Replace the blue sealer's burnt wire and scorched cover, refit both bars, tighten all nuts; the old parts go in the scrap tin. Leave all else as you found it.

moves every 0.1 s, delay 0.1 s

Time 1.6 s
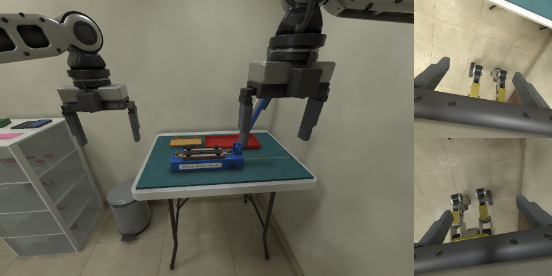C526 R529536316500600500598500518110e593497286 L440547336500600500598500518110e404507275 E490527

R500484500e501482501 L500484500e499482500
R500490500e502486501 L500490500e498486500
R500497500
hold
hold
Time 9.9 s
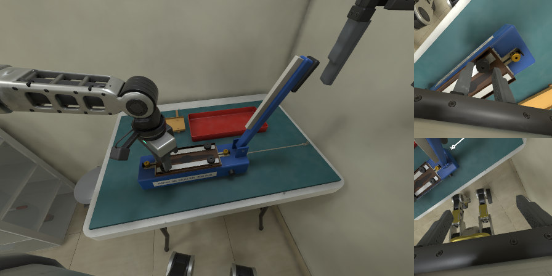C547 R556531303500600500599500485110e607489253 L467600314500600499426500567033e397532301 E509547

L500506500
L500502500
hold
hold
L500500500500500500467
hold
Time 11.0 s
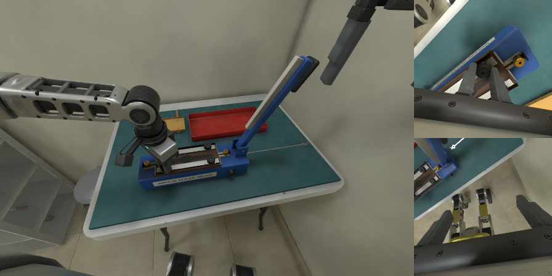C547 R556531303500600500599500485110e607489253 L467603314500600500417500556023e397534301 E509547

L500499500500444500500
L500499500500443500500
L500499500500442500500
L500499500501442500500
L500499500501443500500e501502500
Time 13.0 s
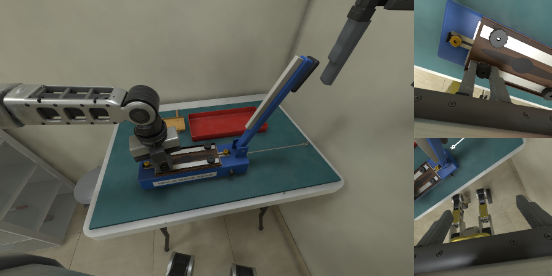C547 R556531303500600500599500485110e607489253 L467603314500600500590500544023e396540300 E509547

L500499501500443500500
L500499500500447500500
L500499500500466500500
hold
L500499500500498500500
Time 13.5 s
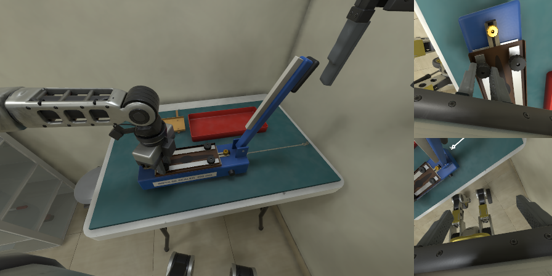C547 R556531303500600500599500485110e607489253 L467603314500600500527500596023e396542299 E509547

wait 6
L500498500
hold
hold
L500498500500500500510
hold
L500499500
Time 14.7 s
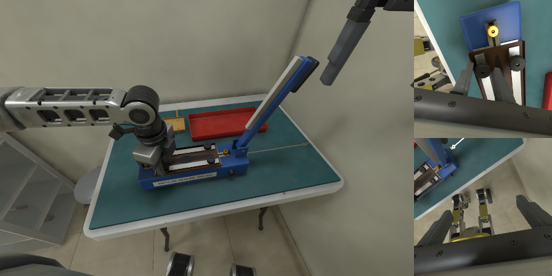C547 R556531303500600500599500485110e607489253 L467602314501600500527500596033e396541299 E509547

hold
L500501500500513501500
L500500500500536501500e501495502
L500500500500551500500
L500500500499556500500
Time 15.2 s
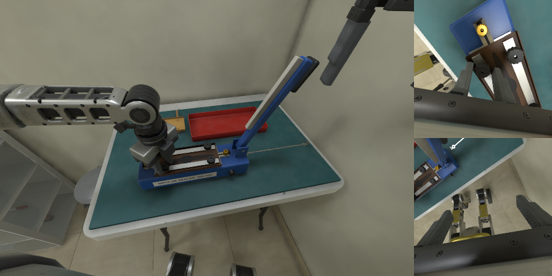C547 R556531303500600500599500485110e607489253 L467602314500600500566500575033e396540300 E509547

L499500500499557500500
L500500500500557500500e501495501
L500500499500557500500
L500500500500557500500
L500500500500557500500
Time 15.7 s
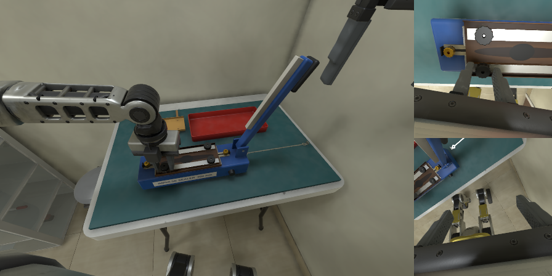C547 R556531303500600500599500485110e607489253 L467602314500600500597500478033e396538300 E509547

L500500500500557500500e501495501
L500500500500557500500
L500500500500557500500
L500500500500557500500
L500500500500557500500e502497501
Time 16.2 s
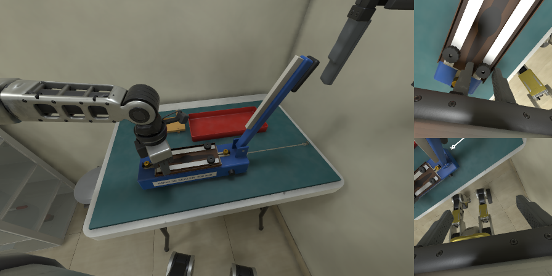C547 R556531303500600500599500485110e607489253 L467602314500600500527500404033e397537300 E509547

L500500500500557500500
L500500500500557500500
L500500500500557500500e499497500
L500500500500557500500
L500500500500557500500
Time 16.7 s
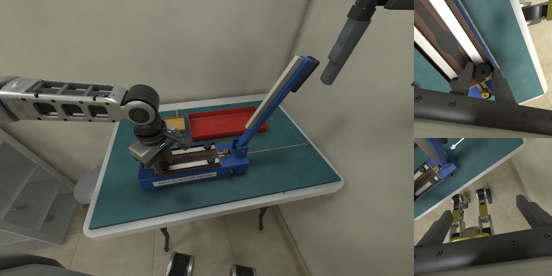C547 R556531303500600500599500485110e607489253 L467602314500600500428500430033e397536300 E509547

L500500500500557500500e501495501
L500500500500557500500
L500500500500557500500
L500500500500544500500
L500500500500521500500
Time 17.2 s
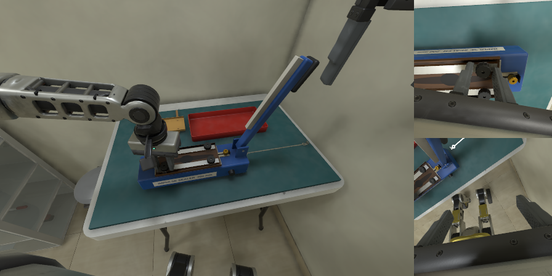C547 R556531303500600500599500485110e607489253 L467602314500600500402500522033e397534301 E509547

hold
hold
L500500500500500500500
hold
L500500500500500500466
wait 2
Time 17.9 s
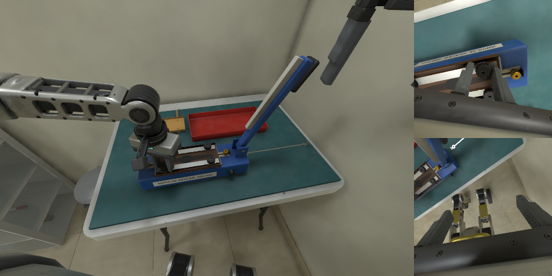C547 R556531303500600500599500485110e607489253 L467602314500600500404500527024e397534301 E509547

hold
L500500500500487500500
L500500500500464500500e499498500
L500500500500449500500
L500500500500444500500
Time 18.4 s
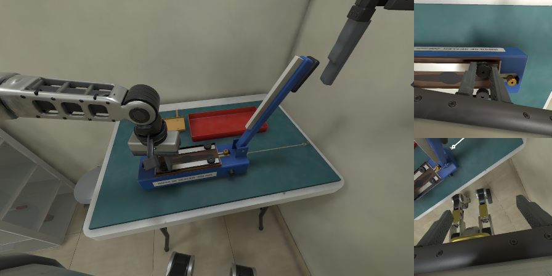C547 R556531303500600500599500485110e607489253 L467602314500600500402500482023e397534301 E509547

L500500500500443500500
L500500500501443500500
L500500500501443500500e500500500
L500500500500443500500
L500500500500443500500
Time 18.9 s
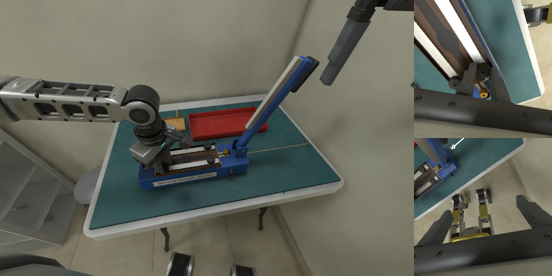C547 R556531303500600500599500485110e607489253 L467603314500600500468500405023e397536300 E509547

L500500500500443500500
L500500501500443500500e500501500
L500500501500443500500
L500500501500443500500
L500500501500443500500
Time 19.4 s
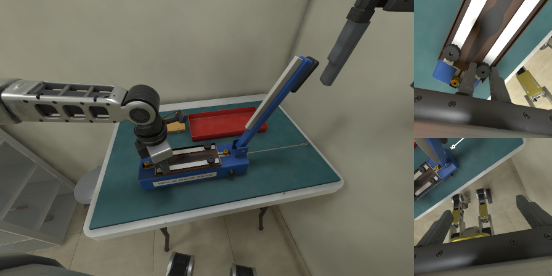C547 R556531303500600500599500485110e607489253 L467603314500600500568500427023e397538300 E509547

L500500501500443500500e500500500
L500500501500443500500
L500500501500443500500
L500500501500442500500
L500500501500442500500
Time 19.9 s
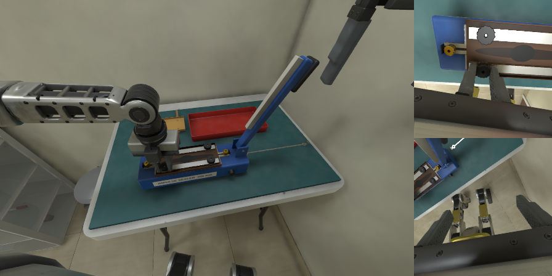C547 R556531303500600500599500485110e607489253 L467602314500600500597500525023e396539300 E509547

L500500501500443500500e501501500
L500500501500443500500
L500500501500443500500
L500500501500456501500
L500500501500478500500
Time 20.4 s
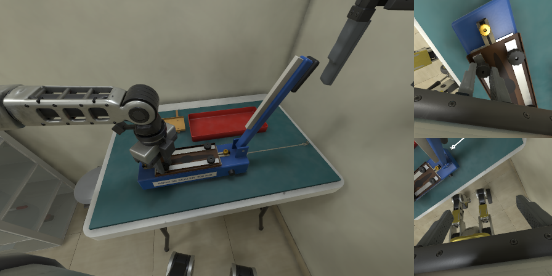C547 R556531303500600500599500485110e607489253 L467602314500600500532500595023e396541299 E509547

L500500501500494500500
hold
hold
L500500501500501500510
hold
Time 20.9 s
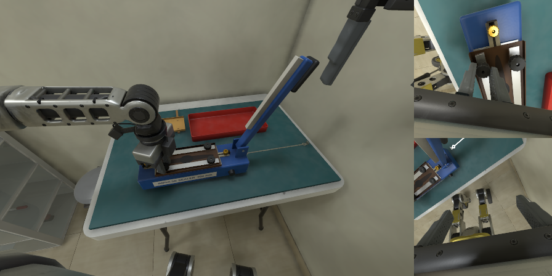C547 R556531303500600500599500485110e607489253 L467602314500600500527500596033e396541299 E509547

hold
L500500499
L500500499500513500500
L500500500500535500500e501496501
L499500500500551500500
L500500500500556500500
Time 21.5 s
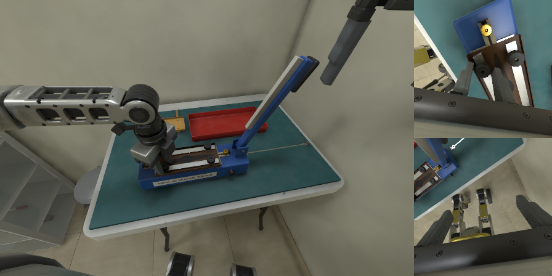C547 R556531303500600500599500485110e607489253 L467602314500600500558500582033e396540299 E509547

L500500500500557500500
L500500500500557500500e501496501
L500500500500557500500
L500500500500557500500
L500500500500557500500e501496501
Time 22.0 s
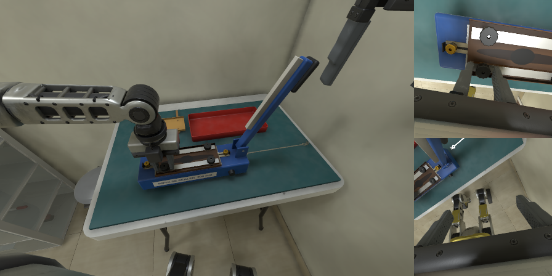C547 R556531303500600500599500485110e607489253 L467602314500600500599500489033e396539300 E509547

L500500500500557500500
L500500500500557500500
L500500500500557500500e501496501
L500500500500557500500
L500500500501557500500
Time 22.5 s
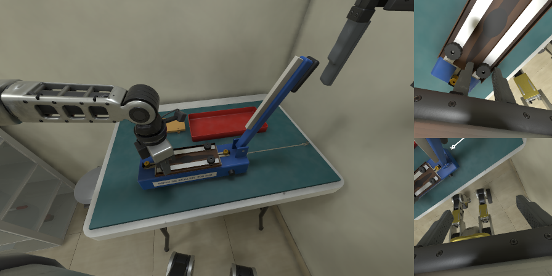C547 R556531303500600500599500485110e607489253 L467602314500600500538500407033e397537300 E509547

L500500500500557500500
L500500500500557500500e501494501
L500500500500557500500
L500500500500557500500
L500500500500557500500
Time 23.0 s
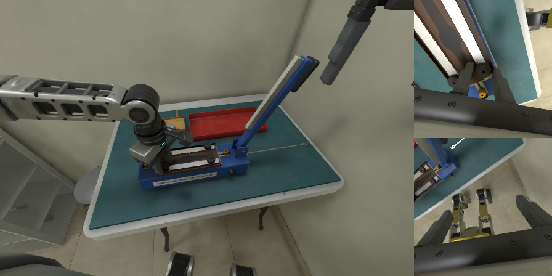C547 R556531303500600500599500485110e607489253 L467602314500600500437500423033e397535300 E509547

L500500500500557500500
L500500500500557500500e499497500
L500500500500557500500
L500500500500544500500
L500500500500522500500
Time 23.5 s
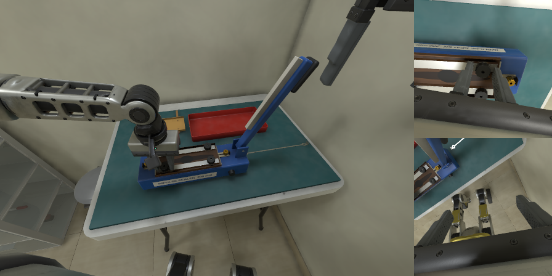C547 R556531303500600500599500485110e607489253 L467603314500600500401500516033e397535301 E509547

hold
hold
hold
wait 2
L500501500
hold
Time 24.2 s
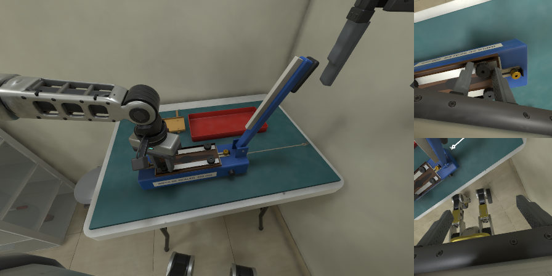C547 R556531303500600500599500485110e607489253 L467603314500600500404500527033e397535301 E509547

hold
hold
L500500500500500500467
hold
hold
hold
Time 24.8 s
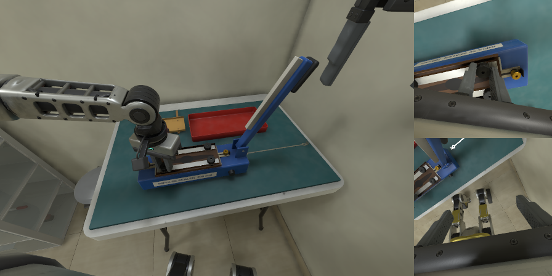C547 R556531303500600500599500485110e607489253 L467603314500600500404500527023e397535301 E509547

L500500500500487500500
L500500500501464500500e499498500
L500499500501449500500
L500500500500444500500
L500500500500443500500
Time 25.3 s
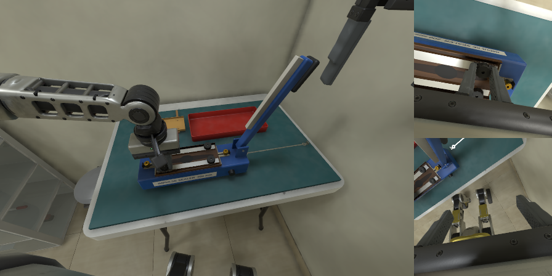C547 R556531303500600500599500485110e607489253 L467602314500600500408500462023e397535300 E509547

L500499500500443500500e500501500
L500499500500443500500
L500499500500443500500
L500499500500443500500
L500499500500443500500e500501500
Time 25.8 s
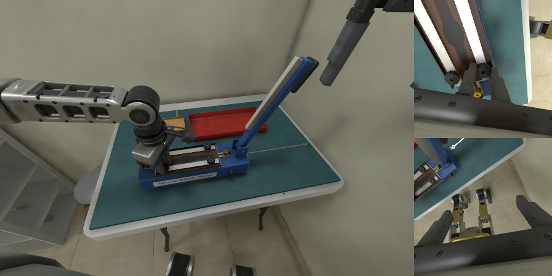C547 R556531303500600500599500485110e607489253 L467603314500600500489500401023e397537300 E509547

L500499500500443500500
L500499500500443500500
L500499500500443500500e501501500
L500499501500443500500
L500499501500443500500
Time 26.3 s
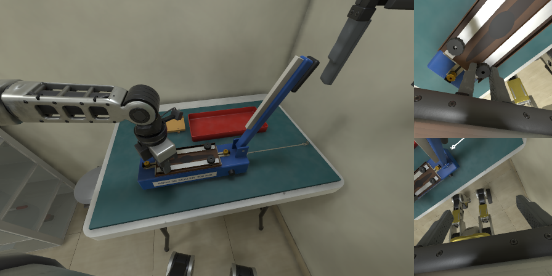C547 R556531303500600500599500485110e607489253 L467603314500600500582500443023e397538300 E509547

L500499501500442500500
L500499501500442500500e501502500
L500499501500443500500
L500500501500443500500
L500499501500443500500e501501500
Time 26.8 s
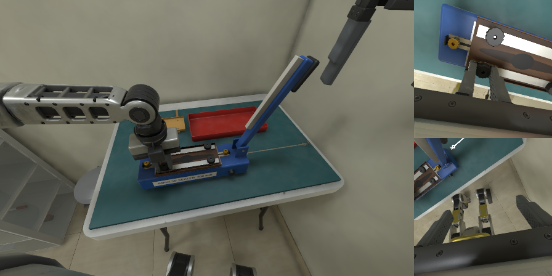C547 R556531303500600500599500485110e607489253 L467602314500600499589500545023e396540300 E509547

L499499501500443500500
L499500501500443501500
L499500501500456501500
L499500501500478500500
hold
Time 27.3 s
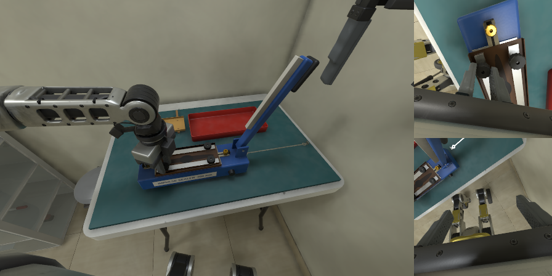C547 R556531303500600500599500485110e607489253 L467602314501600500527500596023e396541299 E509547

hold
L499500500500500501510
hold
L500500500500501500500
hold
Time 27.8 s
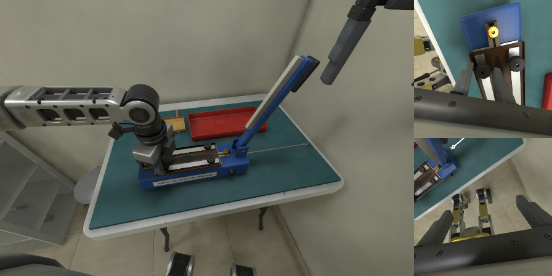C547 R556531303500600500599500485110e607489253 L467602314500600500526500597033e396541299 E509547

L500500500500504500500
L500500500500524500500e501495501
L500500500500545500500
L500500500500554500500
L500500499499556500500
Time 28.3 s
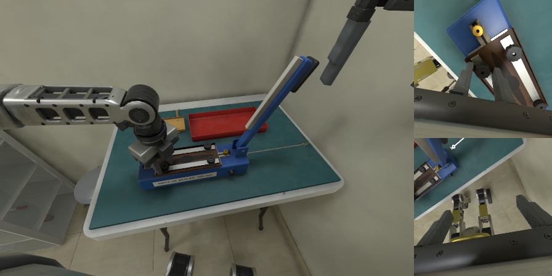C547 R556531303500600500599500485110e607489253 L467602314500600500573500568033e396540300 E509547

L500500500500556500500
L500500500500556500500e500494501
L500500500500556500500
L500500500500557500500
L500500500500557500500
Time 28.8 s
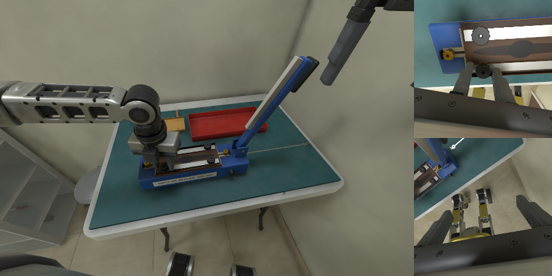C547 R556531303500600500599500485110e607489253 L467602314500600500595500469033e396538300 E509547

L500500500500556500500
L500500500500556500500e501496501
L500500500500556500500
L500500500500556500500
L500500500500556500500e501496501
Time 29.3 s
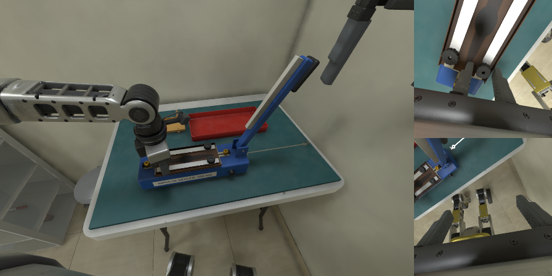C547 R556531303500600500599500485110e607489253 L467602314500600500520500402033e396537300 E509547

L500500500501556500500
L500499500501556500500
L500500500500557500500
L500500500500557500500e502495501
L500500500500556500500
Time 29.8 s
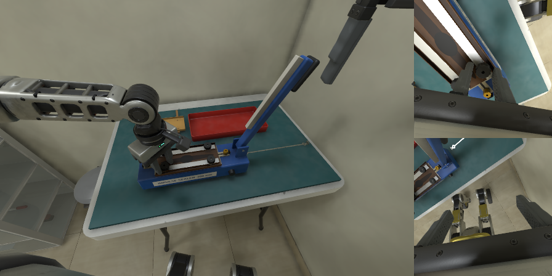C547 R556531303500600500599500485110e607489253 L467602314500600500424500435033e397535300 E509547

L500500500500556500500
L500501500500556500500
L500500500500556500500e501496501
L500500500500556500500
L500499500500556500500
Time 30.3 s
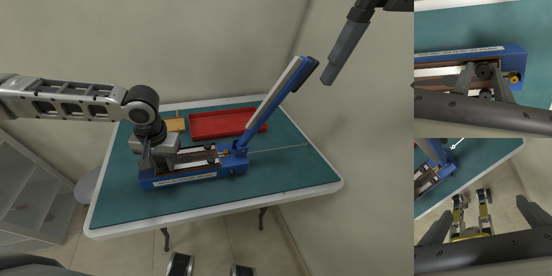C547 R556531303500600500599500485110e607489253 L467602314500600500406500533033e397534301 E509547

L500500500500556500500
L500500500500553500500e500497501
L500500500500533500500
L500500500500512500500
hold
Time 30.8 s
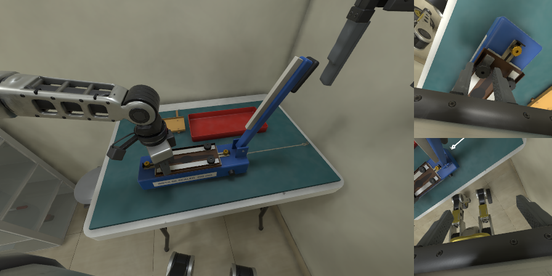C547 R556531303500600500599500485110e607489253 L467603314500600500451500587033e397533301 E509547

hold
L500500500500499500467
hold
hold
hold
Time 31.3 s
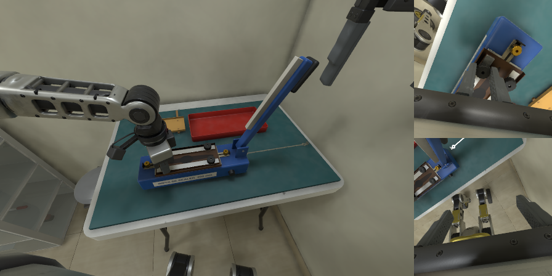C547 R556531303500600500599500485110e607489253 L467603314500600500451500587023e397533301 E509547

L500500500500496500500
L500499500500477500500
L500499500500455500500
L500499501501445500500e499500500
L500499501501444500500
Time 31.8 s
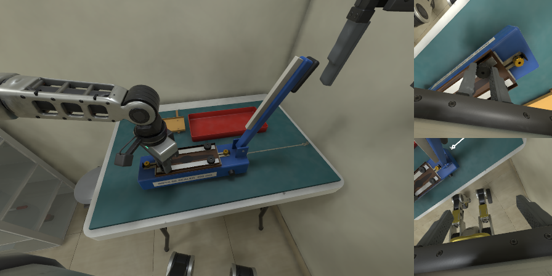C547 R556531303500600500599500485110e607489253 L467602314500600500412500548023e397534301 E509547

L500499501500444500500
L500499501500444500500
L500499501500444500500e500500500
L500499501500444500500
L500499501500443500500
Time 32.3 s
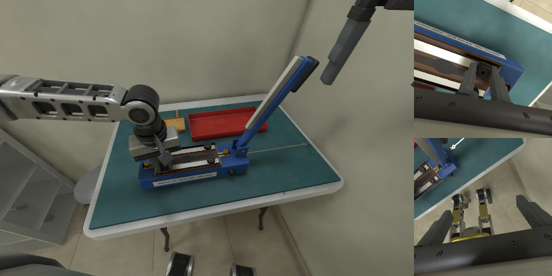C547 R556531303500600500599500485110e607489253 L467603314500600500415500448023e397535300 E509547

L500499501500443501500
L500499500500444501500e501501501
L500499500500444500500
L500499500500444500500
L500499500500444500500e500501500
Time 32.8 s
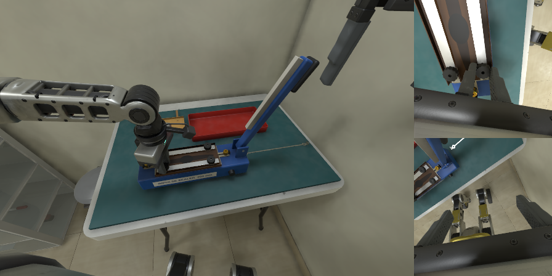C547 R556531303500600500599500485110e607489253 L467602314500600500504500400023e397537300 E509547

L500499500500443500500
L500499500500443500500
L500499500500444500500
L500499500500444500500e500500500
L500499500500444500500
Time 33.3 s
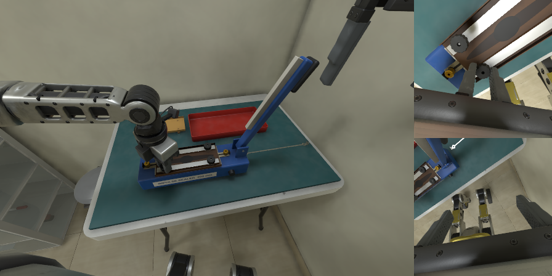C547 R556531303500600500599500485110e607489253 L467603314500600500589500454023e397538300 E509547

L500499500500444500500
L500499500500443500500
L500499500500443500500e500500500
L500500500500444500500
L500499500500444500500
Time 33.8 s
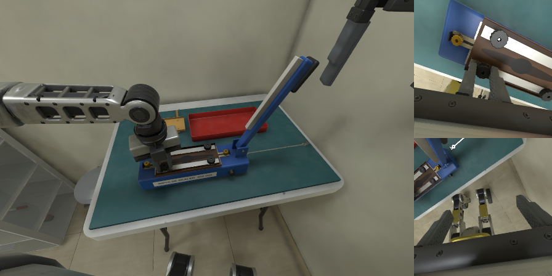C547 R556531303500600500599500485110e607489253 L467602314500600500583500555023e396539300 E509547

L500499500500444500500
L500499500500448500500
L500500500500467500500e500499500
L500500500500488500500
hold
